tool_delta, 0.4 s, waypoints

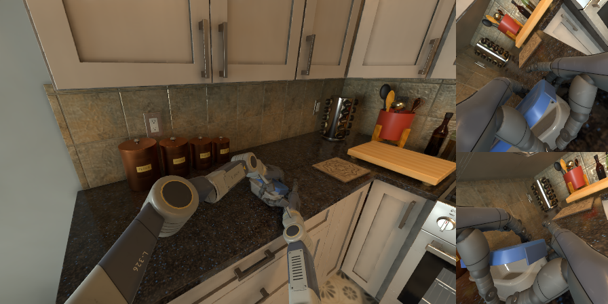R 199 473 635, -44 30 85, 80 -30 52, 96, tips 25 -8 123, 27 143 96, 3 77 128, -13 70 124, -31 110 98. L 180 450 647, 11 94 33, -86 26 -45, 96, tips 19 15 122, 20 -107 124, 3 -105 125, -16 -131 110, -33 -113 96. Camera 506, 0 41 91, 100 0 0

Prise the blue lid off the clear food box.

R496501501499500501493t493519503i500500500m500493499r501486496l500501499 L499501501500500500500t501503499i502492496m499486497r500500500l499498498
